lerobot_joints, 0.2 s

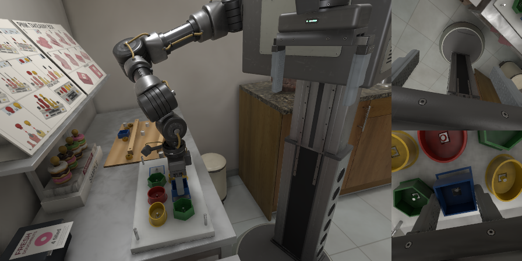R joints 74 24 -110 104 -67 -20 16, 429 -170 62, 0 0 -100, -46 -89 -1, 51. L joints 138 17 -115 144 -48 21 -146, 321 138 396, 0 0 -100, 0 -100 0, 110. Torso joints 898. Base. Camera 681 302 506, -52 -73 -44, -79 61 -8
{"right_j1.pos": 74.4, "right_j2.pos": 23.9, "right_j3.pos": -109.9, "right_j4.pos": 103.7, "right_j5.pos": -67.2, "right_j6.pos": -20.0, "right_j7.pos": 15.8, "right_grip.pos": 47, "left_j1.pos": 138.2, "left_j2.pos": 17.0, "left_j3.pos": -114.8, "left_j4.pos": 143.7, "left_j5.pos": -48.2, "left_j6.pos": 20.9, "left_j7.pos": -145.7, "left_grip.pos": 100, "t1.pos": 897.7, "forward.pos": 0.0, "left.pos": 0.0, "turn_left.pos": 0.0}

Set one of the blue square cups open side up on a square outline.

{"right_j1.pos": 73.0, "right_j2.pos": 23.7, "right_j3.pos": -110.3, "right_j4.pos": 101.9, "right_j5.pos": -65.9, "right_j6.pos": -20.8, "right_j7.pos": 14.1, "right_grip.pos": 43, "left_j1.pos": 138.2, "left_j2.pos": 16.9, "left_j3.pos": -114.8, "left_j4.pos": 143.7, "left_j5.pos": -48.2, "left_j6.pos": 20.9, "left_j7.pos": -145.6, "left_grip.pos": 100, "t1.pos": 897.7, "forward.pos": -0.1, "left.pos": 0.0, "turn_left.pos": 0.0}
